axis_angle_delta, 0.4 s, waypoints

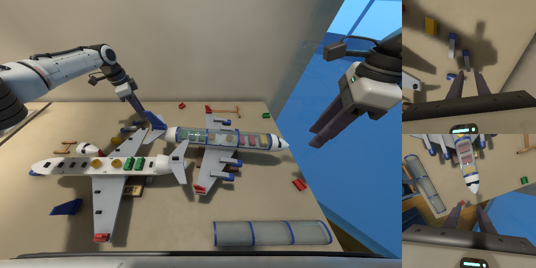R 382 -312 201, 0 0 -100, 87 -50 0, 45. L 646 279 61, 7 -16 -98, 92 39 0, 31. Base. Head 0 49. Camera 148 0 476, 66 0 -75, 0 -100 0

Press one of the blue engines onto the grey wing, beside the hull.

left position: -0.1 0.0 -1.1; rotation: 0.40 -0.90 0.16 0.1
head: -0.1 0.0
